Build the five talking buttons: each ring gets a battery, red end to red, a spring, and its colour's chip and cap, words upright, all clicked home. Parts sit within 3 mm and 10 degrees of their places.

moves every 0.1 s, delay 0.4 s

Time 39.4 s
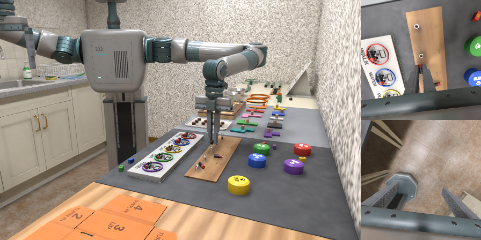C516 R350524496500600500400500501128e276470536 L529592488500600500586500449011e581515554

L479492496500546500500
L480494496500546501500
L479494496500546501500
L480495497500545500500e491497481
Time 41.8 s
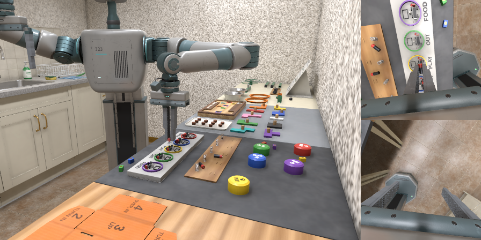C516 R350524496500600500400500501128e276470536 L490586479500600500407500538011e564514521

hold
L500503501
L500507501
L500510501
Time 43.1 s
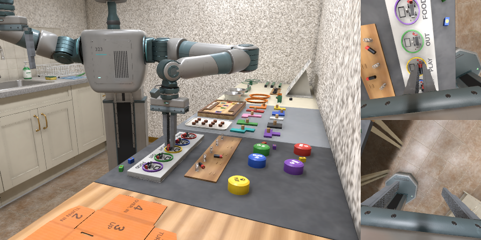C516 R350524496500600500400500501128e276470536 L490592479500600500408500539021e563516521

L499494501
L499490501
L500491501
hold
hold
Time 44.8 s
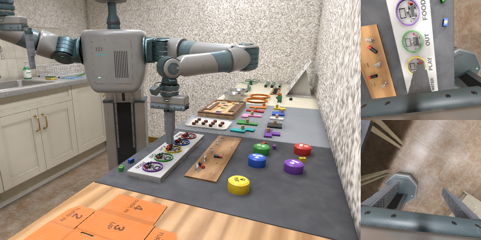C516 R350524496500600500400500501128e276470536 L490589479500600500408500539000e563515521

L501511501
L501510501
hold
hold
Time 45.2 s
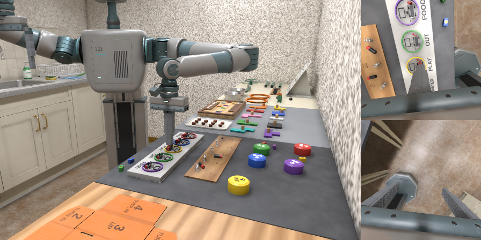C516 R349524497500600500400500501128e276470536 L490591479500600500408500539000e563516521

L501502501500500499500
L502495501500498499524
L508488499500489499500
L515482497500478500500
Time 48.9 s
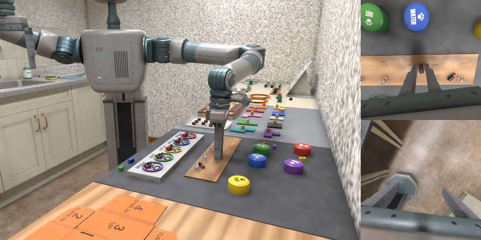C516 R350524496500600500400500501128e276470536 L532598466500600501472501404011e575517539

L500492501
L499485501499502500500
L492478500499511500500
L483476500500522500500
L471477498500533500500
L461479496500540500500
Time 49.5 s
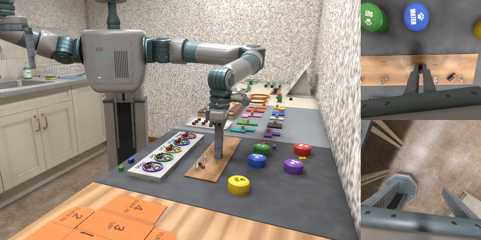C516 R350524496500600500400500501128e276470536 L532597466500600500472500404011e575516539

L455483496500544500500e485494474
L452486497500546500500e482494471
L452489497500546500500e480496470
L451491496500546500500e477498468
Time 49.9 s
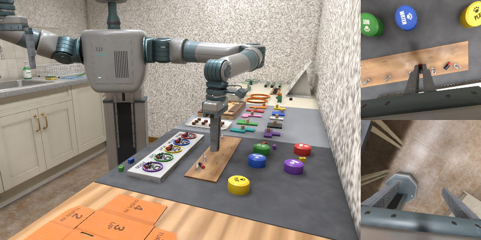C516 R350524497500600500400500501128e276470536 L526589466500600499447499415011e573514535

L451493496500545501500e475497467
L451495496500545501500e474498468
L453498497500543501500
L456500497500541500500
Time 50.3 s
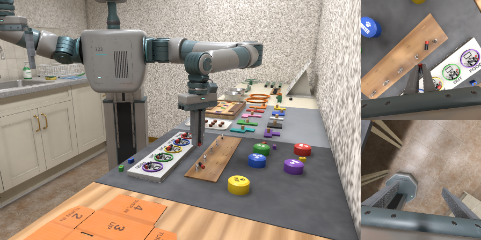C516 R350524496500600500400500501128e276470536 L510585464500600499410500456011e567513525

L463504498500534500500
L470507498500527500500
L481508499500517501500
L489508500
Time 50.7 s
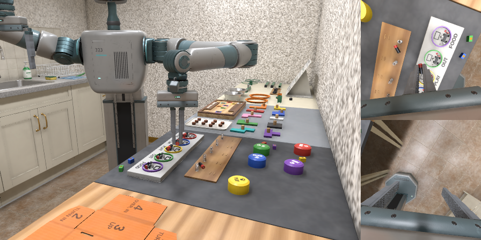C516 R350524496500600500400500501128e276471536 L493583462499600500400499508011e558512515

L496505501
hold
hold
hold
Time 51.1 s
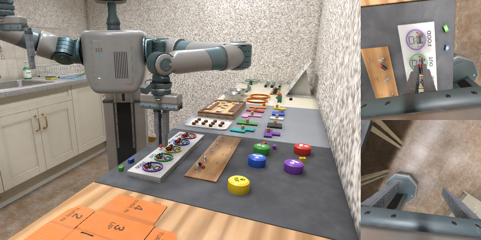C516 R349524496500600500400500501128e276470536 L483585461500600500407499537011e553513510

L501503500
L501508499
L501511499
L500511500
L500508501
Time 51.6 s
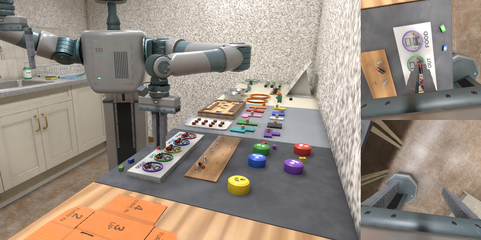C516 R349524496500600500400500501128e276471536 L482587461499600500408499539011e553514510

L500505501
L500502501
L500501501500500499510
L500500501500500499506
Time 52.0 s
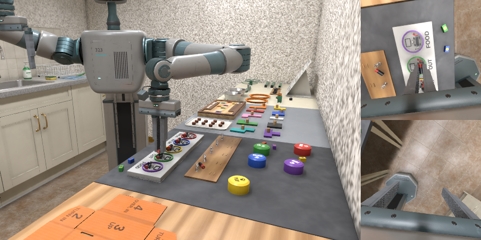C516 R350524496500600500400500501128e276471536 L482591461499600500408499539011e552516510

L500499501
L500494501
L500490501
L500490501
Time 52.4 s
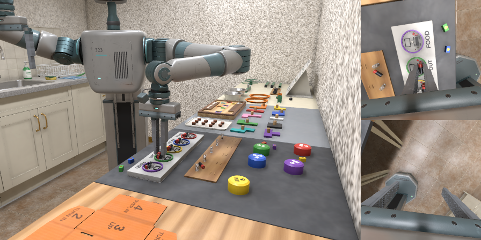C516 R350524496500600500400500501128e276471536 L482592461499600501408499539021e552517509

hold
hold
hold
L500500501500501500483
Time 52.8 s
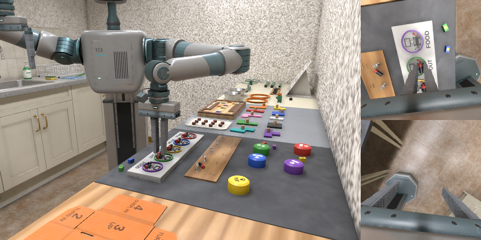C516 R350524496500600500400500501128e276471536 L482590461500600500408500539017e552516509

hold
hold
L500499501
hold
L500501501
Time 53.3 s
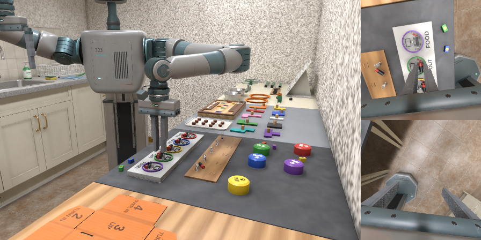C516 R350524496500600500400500501128e276471536 L482590461500600500408500539002e552516509

L500504501
L500507501
L500509501
L500511501
L501512501
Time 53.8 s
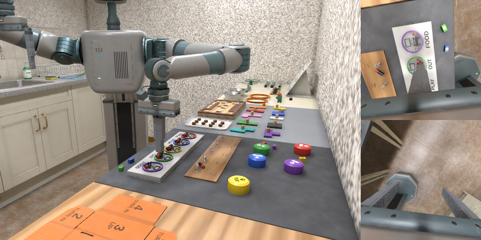C516 R349524496500600500400500501128e276471536 L482590461500600500408500539000e552516509

L501510501
hold
hold
L501503501500499500500
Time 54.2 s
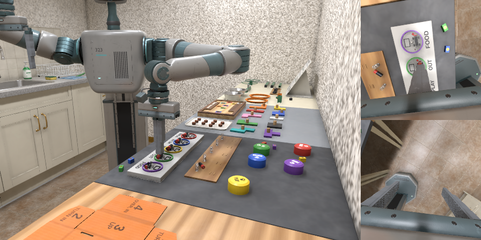C516 R349524497500600500400500501128e276471536 L482591461500600500408500539000e552517509

L503496500500498500524
L513488496499491500500
L527481491499482500500
L542480486499472500500e515488514
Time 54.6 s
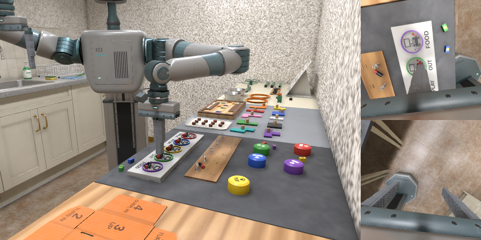C516 R349524497500600500400500501128e276471536 L482591461500600500408500539000e552517509

L553485482500466500500e518491518
L557493479500465500500e515494515
L556499479500467500500
L549504482500471500500
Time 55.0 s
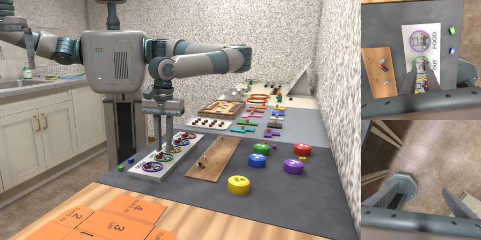C516 R349524496500600500400500501128e276470536 L490587458500600499402500522024e555515512

L539504486500476500500
L527508491500484499500
L516509495499491499500
L507506498
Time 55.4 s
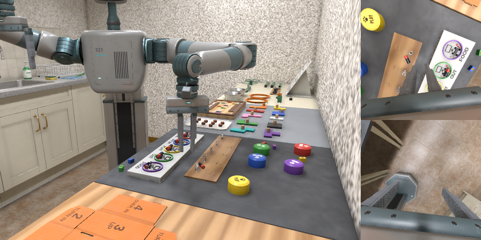C516 R350524496500600500400500501128e276471536 L509586450499600500402499482024e561513518

L503503500
hold
hold
hold
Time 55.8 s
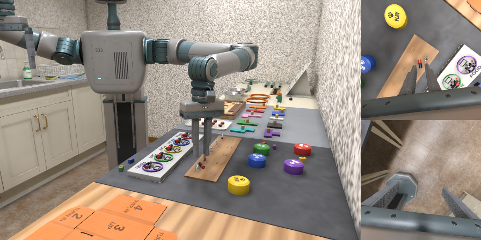C516 R350524496500600500400500501128e276471536 L516589448500600500406500467024e562515520

L498501503500499500500
L497505505
L497510506
L499514504500499500500
L500515502
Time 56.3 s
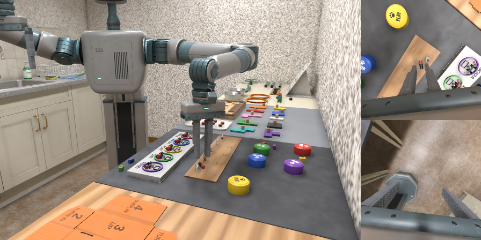C516 R350524496500600500400500501128e276471536 L516589448500600499406500467024e562515520

L500514501
L499511501
L499508501
L500505501
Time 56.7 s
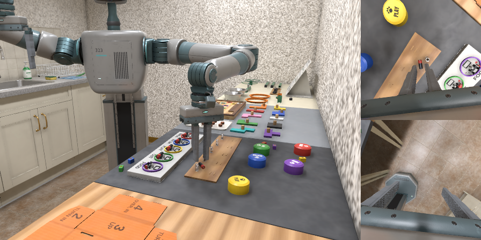C516 R350524496500600500400500501128e276471536 L516594449500600500406500466024e562517520

hold
hold
hold
L500499501500500500476
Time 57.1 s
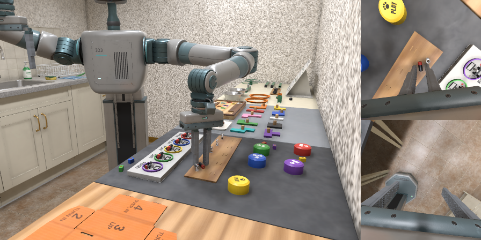C516 R350524496500600500400500501128e276471536 L516597449500600500406500466024e562518520

hold
hold
hold
hold
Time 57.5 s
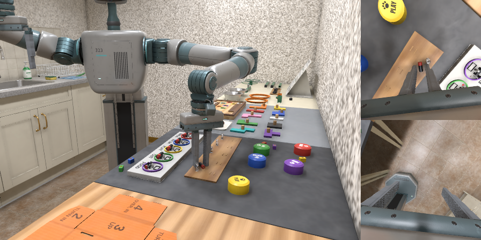C516 R350524496500600500400500501128e276471536 L516598449500600500406500466011e562519520

hold
L499492501
L497485501500502500500
L486476499500509500500
L471472497500519500500
L451473495500528500500
L437476493500534499500
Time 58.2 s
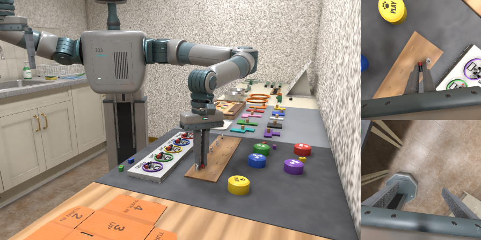C516 R350524496500600500400500501128e276471536 L516596449500600500406500466011e562518520

L431483493500535500500e462491463
L433488493500534500500e459495464
L442494495500530500500e462497469
L452500496500524500500
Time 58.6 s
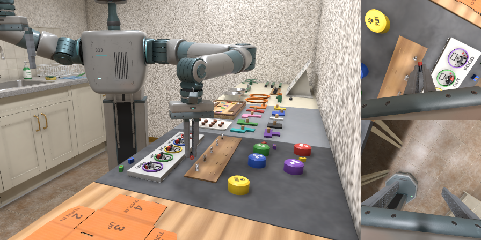C516 R350524497500600500400500501128e276471536 L502587447500600500400500494011e556515513

L467506498500516501500
L480508499500509501500
L491506500
hold
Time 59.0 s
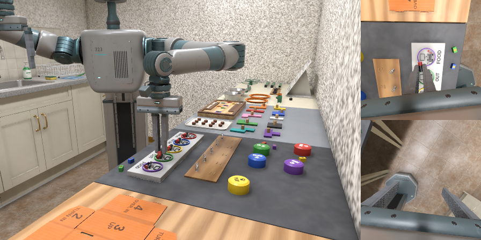C516 R349524496500600500400500500128e276470536 L482584445501600500404501528011e546513504

hold
L500499501
hold
L500500501
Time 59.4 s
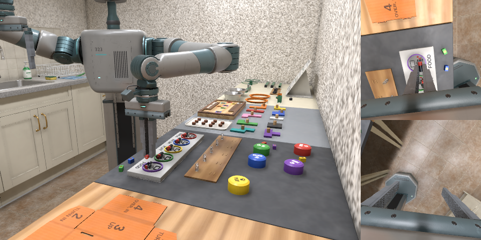C516 R349524496500600500400500501128e276470536 L475587444500600500408500539011e540514500

L501503501
L501507501
L502510501
L501511501
L501509501
L500506501
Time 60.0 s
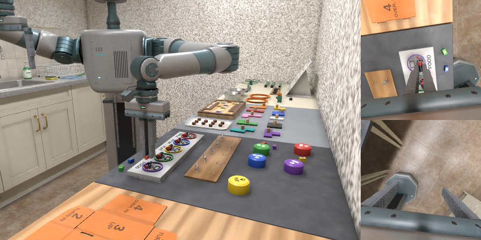C516 R349524496500600500400500501128e275470536 L475588444500600500408500539011e540515500

hold
L500501501500501500510
L500500501500501500506
hold
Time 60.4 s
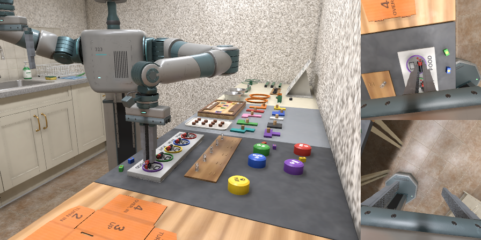C516 R349524496500600500400500501128e276470536 L475592444500600500408500539011e540517500

hold
L501498501
L500494498
L499490496
